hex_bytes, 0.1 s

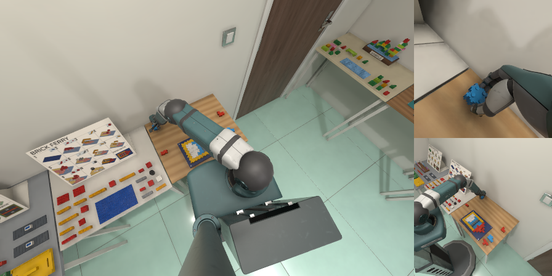R -372 971 549, -8 100 -4, -65 -2 76, 43, tips 15 18 125, 21 75 125, 4 76 125. Base. Camera 994, 0 91 42, 100 0 0

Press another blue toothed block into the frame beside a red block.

8078008027FA7346DC903800800800800800800800800800800800800
